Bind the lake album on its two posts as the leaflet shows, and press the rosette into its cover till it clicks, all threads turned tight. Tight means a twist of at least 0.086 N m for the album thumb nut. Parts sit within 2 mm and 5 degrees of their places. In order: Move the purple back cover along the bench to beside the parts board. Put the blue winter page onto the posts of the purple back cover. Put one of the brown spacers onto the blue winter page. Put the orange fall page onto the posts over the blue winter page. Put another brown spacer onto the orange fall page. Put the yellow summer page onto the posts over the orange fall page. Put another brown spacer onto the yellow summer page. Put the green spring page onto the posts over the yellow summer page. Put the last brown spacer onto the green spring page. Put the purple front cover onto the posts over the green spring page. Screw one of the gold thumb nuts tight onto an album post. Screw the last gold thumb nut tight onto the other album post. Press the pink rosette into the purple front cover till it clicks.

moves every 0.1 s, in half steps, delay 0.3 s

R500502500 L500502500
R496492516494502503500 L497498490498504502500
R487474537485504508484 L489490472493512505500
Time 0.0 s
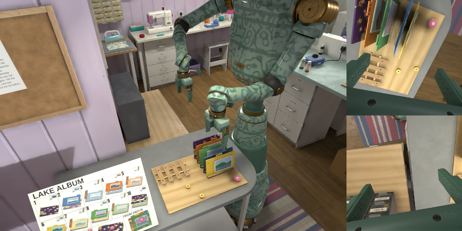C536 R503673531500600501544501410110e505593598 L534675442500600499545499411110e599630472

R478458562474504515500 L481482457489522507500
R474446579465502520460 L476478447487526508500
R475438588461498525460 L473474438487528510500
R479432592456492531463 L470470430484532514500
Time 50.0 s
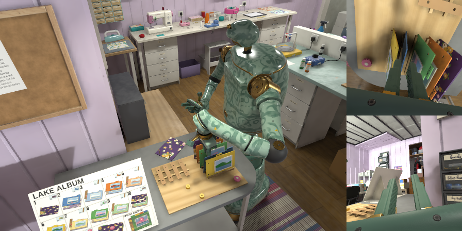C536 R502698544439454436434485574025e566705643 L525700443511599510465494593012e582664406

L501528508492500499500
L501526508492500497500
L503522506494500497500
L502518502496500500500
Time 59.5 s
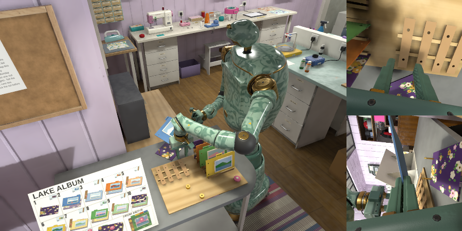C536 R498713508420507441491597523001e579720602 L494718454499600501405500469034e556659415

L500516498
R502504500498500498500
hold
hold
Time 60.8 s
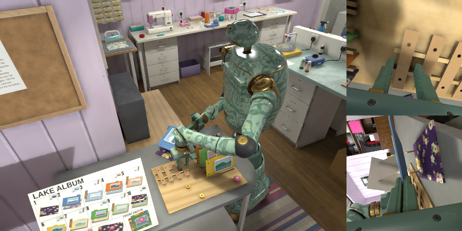C536 R500718506420518443511598516001e582720598 L495731452500600500406500465034e557665416

hold
L500502500500498500466
hold
hold
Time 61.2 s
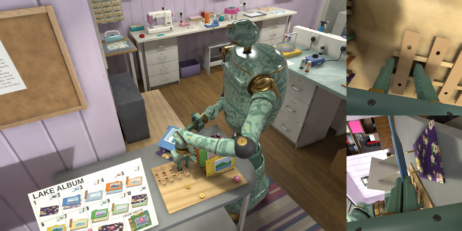C536 R500718506420518443511598516001e582720598 L495733452500600500406500465034e557666416

hold
L502502500
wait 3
L498484500
L490466501500496500500
L473454503500486500500
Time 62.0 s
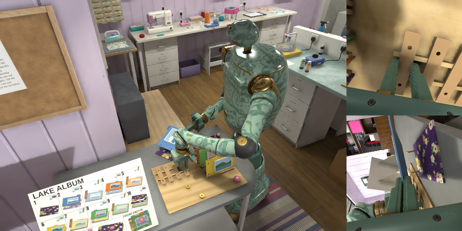C536 R500718506420518443511598516001e582720598 L495733452500600500407500464021e557666416

L453452508500476500500
L431460520500464500500
L415470534500454500500
L411486551500450500500
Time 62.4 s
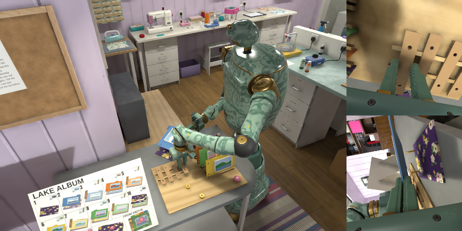C536 R500718506420518443511598516001e582720598 L491725452499600500409500458021e553662418

L414498562500452500500
L428508562498458502500
L445510552498466502500
L470506531500480502500
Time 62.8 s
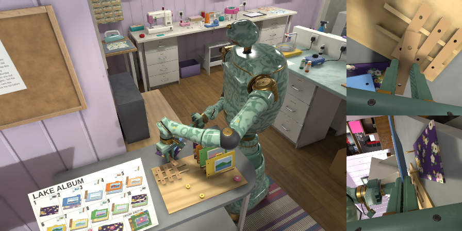C536 R500718506420518443511598516001e582720598 L473720460501600501428501430021e536661432

L489504511
hold
hold
R497504494 L502502500
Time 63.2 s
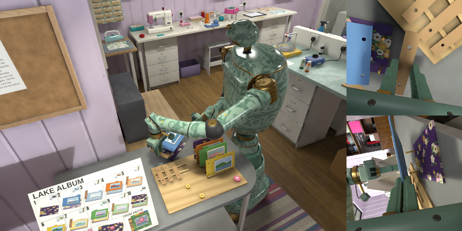C536 R500718506420518443511598516001e582720598 L463721469501600500444500417021e530661441

R492506487
R490506483
R488508480
R490508481
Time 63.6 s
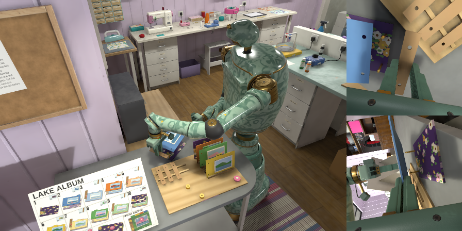C536 R499719505420518443511598516001e581720596 L463721469500600500444500417021e530661441

R492508485
R495506491
R498506498
R502508500
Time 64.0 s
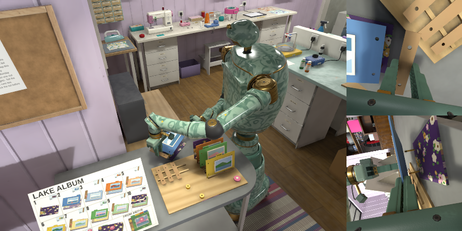C536 R497720500420518443511598516001e579719592 L463721469500600500444500417021e530661441

R502508500
R500510500
R500510500
R502512500
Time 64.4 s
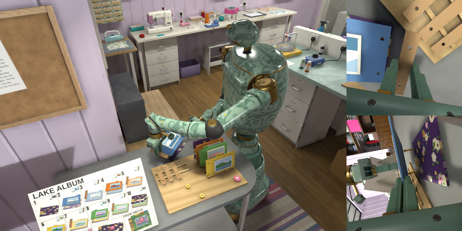C536 R496721500420518443511598516001e579719592 L463721469500600500444500417021e530661441

R502512500
R500512500
R500510500
hold
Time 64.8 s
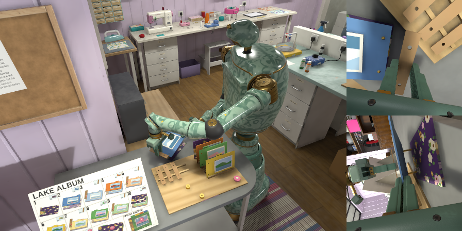C536 R496723500420518443511598516001e580719592 L463721469500600500444500417021e530661441

R502504500
hold
hold
R500502500500500500520
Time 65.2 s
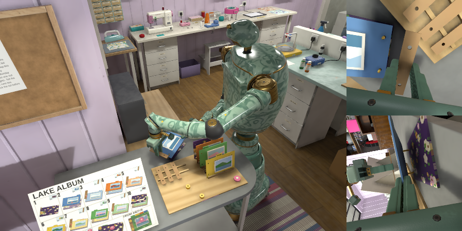C536 R496725500420518443511598516001e580719592 L463721469500600500444500417021e530661441

hold
hold
hold
R502500500500500500521
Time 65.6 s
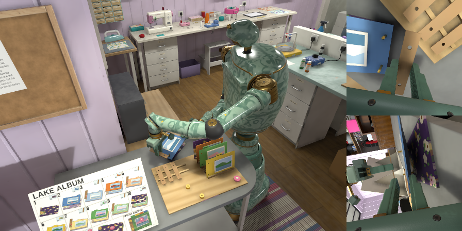C536 R496725500420518443511598516021e580719592 L463721469500600500444500417021e530661441

hold
hold
hold
R500502500500500500522
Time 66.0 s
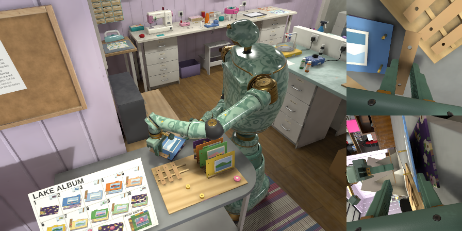C536 R496725500420518443511598516042e580719592 L463721469500600500444500417021e530661441

hold
hold
hold
R502502502
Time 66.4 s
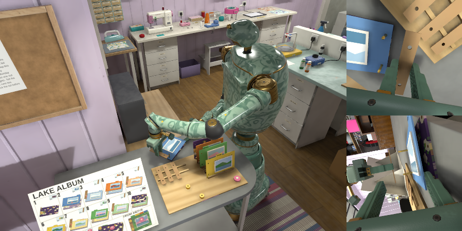C536 R496725500420519443511598516064e580719592 L463721469500600500444500417021e530661441

R507502505
R515502510
R522500515
R526498519
R526496519
R522496515
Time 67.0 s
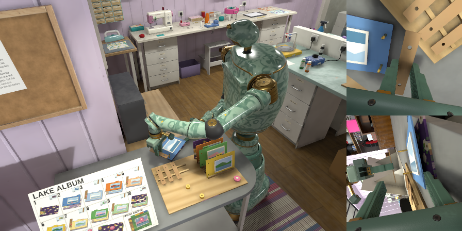C536 R498724501420518443511598516064e582720594 L463721469500600500444500417021e530661441

R513498508
R506502503
hold
hold
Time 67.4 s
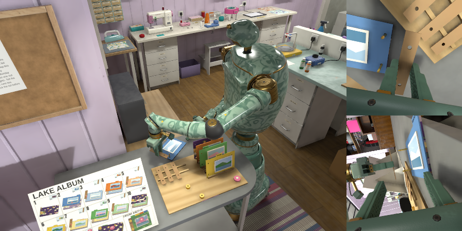C536 R503723505420519443511598516064e586720597 L464721469500600500444500417021e530661441

L507506511
L514512520500498500500
L519516528
L520516533500498500500
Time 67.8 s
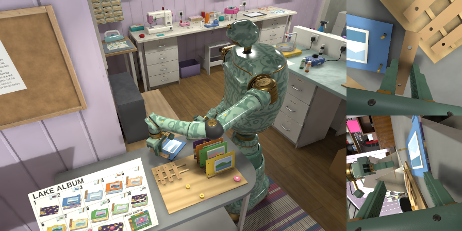C536 R503723505420519443511598516064e586720597 L464721469500600500444500417021e530661441

L520518533
L517518526
L512514518
L507512511502498500500
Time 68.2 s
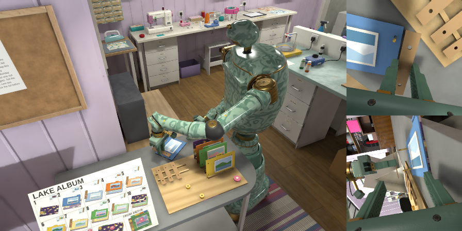C536 R503723505420518443511598516064e586720597 L467724476500600500445500417021e531663441

hold
L502504502500500500500
hold
hold
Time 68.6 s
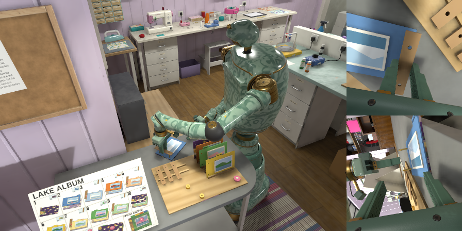C536 R503723505420518443511598516064e586720597 L469727479500600501446500416021e531664442

hold
L500502500
L500506500
L500508500
L500510500
L500512500
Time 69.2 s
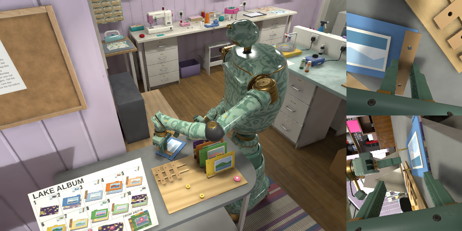C536 R503723505420518443511598516064e586720597 L469727479500600500445500416021e531665442

L502512500
L502512500
L502512500
L500512500
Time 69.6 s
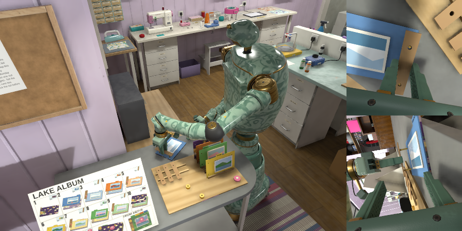C536 R503723505420518443511598516064e586720597 L469729479500600500445500416021e531666442

L500512500
L500512500
L500512500
L500512500
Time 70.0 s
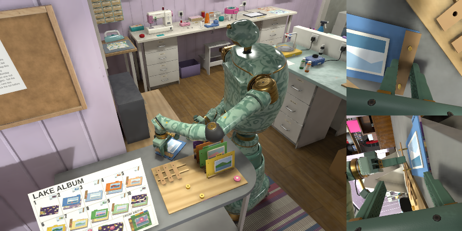C536 R503723505420518443511598516064e586720597 L469732479500600500445500416021e531667443

L500510500
L502510500
L502508500
hold
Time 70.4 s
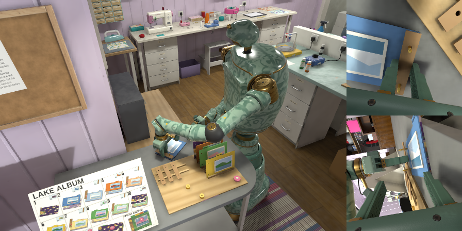C536 R503723505420518443511598516064e586720597 L469734479500600500445500416021e531668443

hold
hold
L500502500500500500510
L500502500500500500507
hold
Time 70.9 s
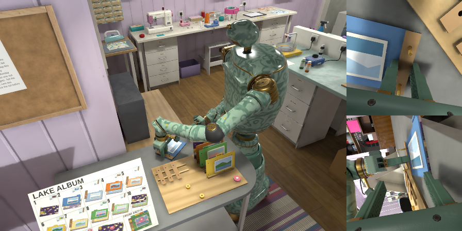C536 R503723505420518443511598516064e586720597 L469735479500600500445500416021e531668443

hold
L502494500
L502478500500502500500
L504462497500510500500
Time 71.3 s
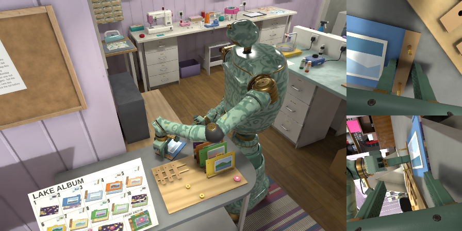C536 R503723505420518443511598516064e586720597 L469735479500600500445500416028e531668444

L511454495500518498500
L517454490502530496500
L524458487504542497500
L526462483504548497500
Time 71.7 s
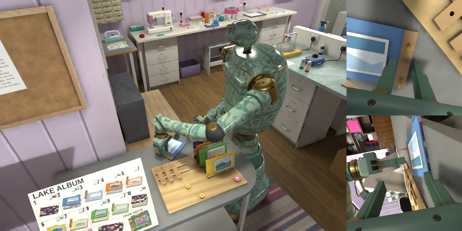C536 R503723505420518443511598516064e586720597 L470728478500600500440501420028e532665441

L530464484502552496500
L530464484502552496500
L530462484503552494500
L532464482505554495500
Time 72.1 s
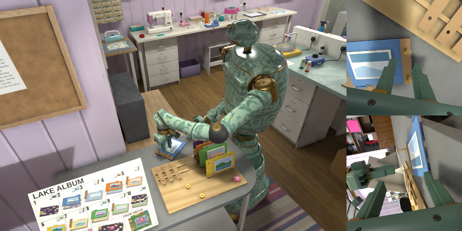C536 R503723505420518443511598516064e586720597 L476719475503600502417504445028e535662434

L534468484505554495500
L538470485503552494500
L540472487503554494500
L542474487504554497500
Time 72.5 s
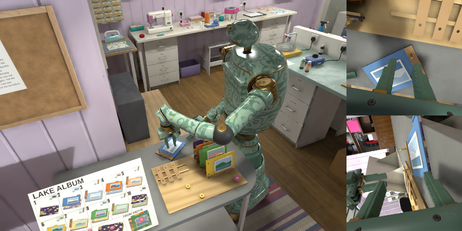C536 R503723505420518443511598516064e586720597 L483711472507600503402507481028e538659429

L542474487504552497500
L544474485503552494500
L544474487503552494500
L544476487505554495500
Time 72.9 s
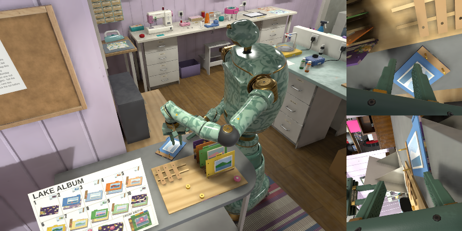C536 R503723505420518442511598516064e586720597 L491704469510599502403510521028e543656424

L544478487505554495500
L544480487503552494500
L545486491503552494500
L547494496505552495500
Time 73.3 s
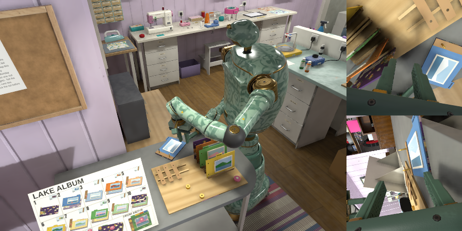C536 R503723505420518443511598516064e586720597 L501699466514599500419512557028e547654419

L546502500505550495500
L542506501502546496500
L536508500502538496500
L526506501502526498500
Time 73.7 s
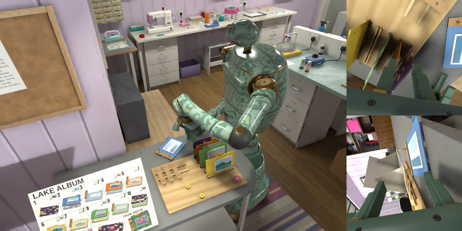C536 R503723505420518443511598516064e586720597 L510697465516599496447512584028e552653416

hold
hold
hold
L502512500500500498495
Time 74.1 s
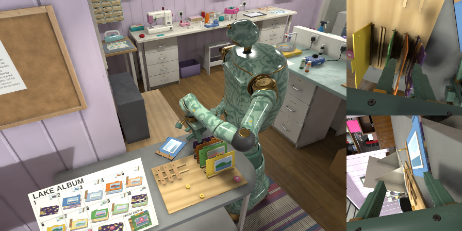C536 R503723505420518443511598516064e586720597 L516697465516598494465511593028e554654415

L504520500500500498486e502516502
L506528501
L506534501498500500500
L506538501
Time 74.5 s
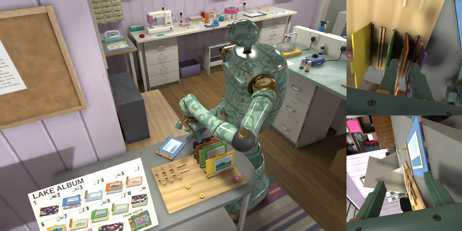C536 R503723505420518443511598516064e586720597 L516699465517598494465512593014e554656415

L508540501
L506536499500500500500
L506528499
L504520499
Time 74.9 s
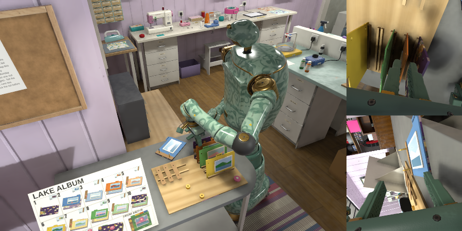C536 R503723505420519443511598516064e586720597 L517707465518598493465513593014e555661415

L502512498
hold
hold
L502502502500500500486
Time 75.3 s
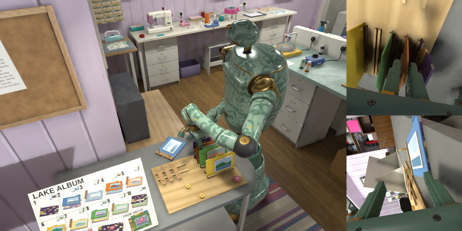C536 R503723505420518443511598516064e586720597 L518711465518598494465513593014e557664415

hold
L500502500
L500502500
hold
hold
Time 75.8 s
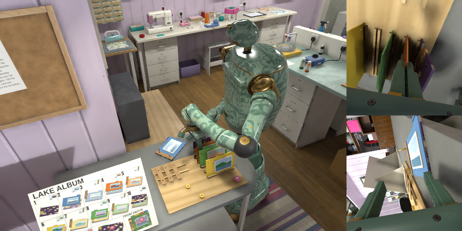C536 R503723505420518443511598516064e586720597 L518711465518598494465513593002e557664416

R500492504505502509500 L500492502
R499480510510502515500 L500478502
R500470516513502522500 L500464502502500500500
R500468520517502526497 L502454500504500500500
R499470522521502529500 L502444500508500501500
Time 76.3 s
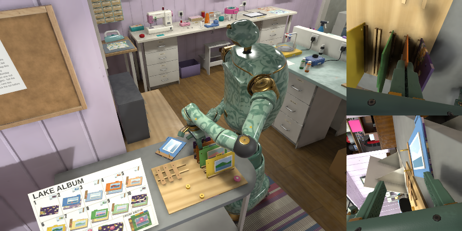C536 R503721506419516444506598520064e587720598 L518709465518598493465512593002e556662415

R497472522520502531495 L500434498510500503500
R498478520518502530500e489500523 L500428498510500503500
R500482520518502530497 L502424496512500503500
R500486520518502530500 L500426498512498503500
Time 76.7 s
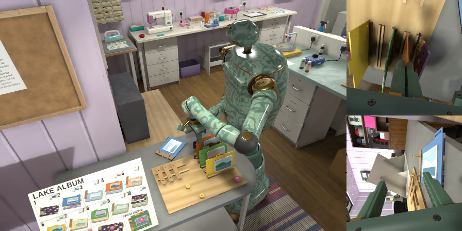C536 R503714510416506446486593533058e586720602 L518697465516599498465507593002e557655413

R500488520518502530497 L498430500512496503500
R500488520520502531500 L491442507510492503500
R500486520520504531496 L484456514507488505500
R500486520518504530500 L477470523505482505500
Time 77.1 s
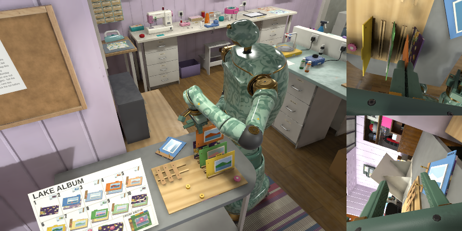C536 R502711515415494447466582545052e584719607 L518680465513599507463498593002e559646411

R502488520518502530497 L472484529503478504500
R502488520519502528500 L468494534503474504500
R500486520519502528496 L463498538503472504500
R502486518520502531500 L463500538501472506500
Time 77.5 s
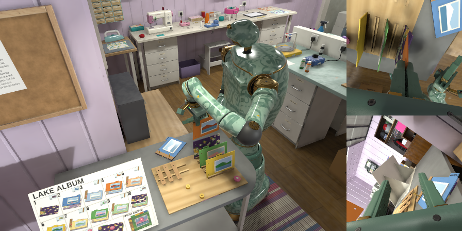C536 R502708519417483448450565557045e580719613 L513673469508599512452493588002e556643412

R502488518520502531497 L463500538501472506500
R502488520518502530500 L463500538501472504500
R502488520518502530496 L463500538503472504500
R502488518520502531500 L463500538503472506500
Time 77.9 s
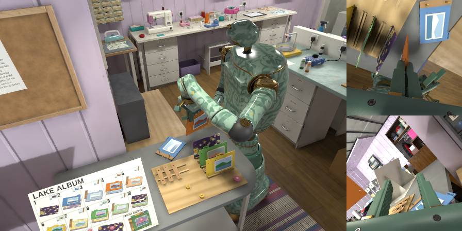C536 R502704523421472446439544566038e575717619 L505672477501599515435490576002e549643417

R502488518520502531497 L465500538501472506500
R502488518518502530500 L465498536501472506500
R502488518519502528497 L465498536503472506500
R502490516519502528500 L466500534503474504500
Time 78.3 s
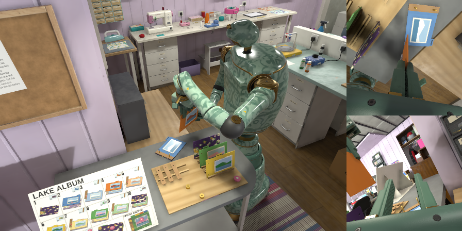C536 R503701527427463442433519572031e570715626 L497672485495599516421486560002e542642422

R502490516517502528500 L470500531501476504500
R502492514515502524500 L473500527501480504500
R502494512512502518500 L479500522501484504500
R501496506507500511500 L489500511502490502500
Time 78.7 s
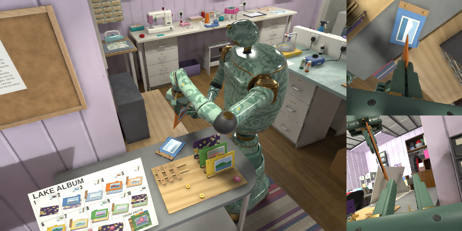C536 R503699531435456438433495574028e565711632 L489672492489598516412483544002e537641428

R502500502503500504497 L498502504
hold
L502502500
hold
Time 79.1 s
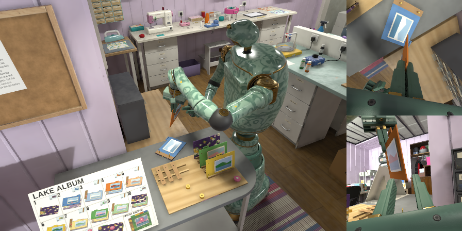C536 R503698533439454435434484573027e564710634 L486671495486598515409481536002e535640430

hold
R495500495500488500500
R487496490502474498497
R479496487506464499500
R478496485508460499500
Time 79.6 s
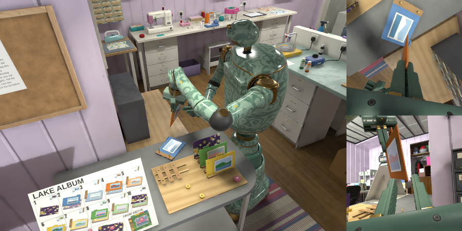C536 R503698532441454434432484571025e562709635 L486671495486598516409481536002e535640430

R478492483506460499500
R478490481506464499493
R483490478506472499500
R487490476504482499500
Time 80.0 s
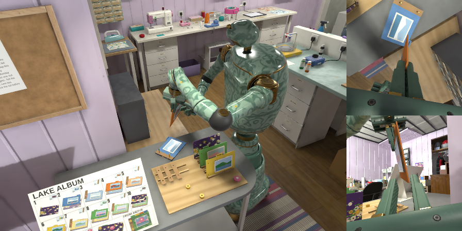C536 R498696529461458418415483550022e545700639 L486671495486598516409481536002e535640430

R491492479502490500500
R494494483
R497496490
R499500496500500500485
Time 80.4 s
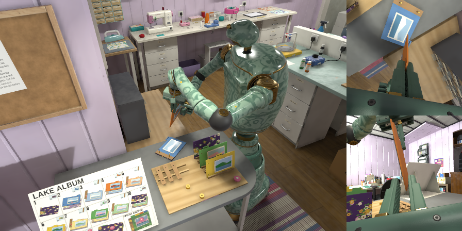C536 R495694525473460412408482536015e536694637 L486671495486598516409481536002e535640430

hold
hold
hold
hold
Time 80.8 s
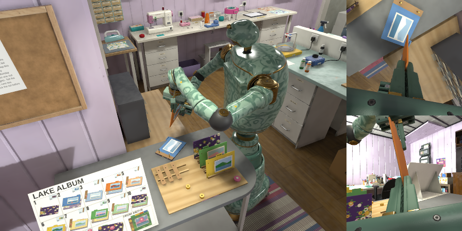C536 R494693523473460412408482536001e535694635 L486671495486598516409481536002e535640430

hold
L502502500500500500514
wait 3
L502494500
L502484496
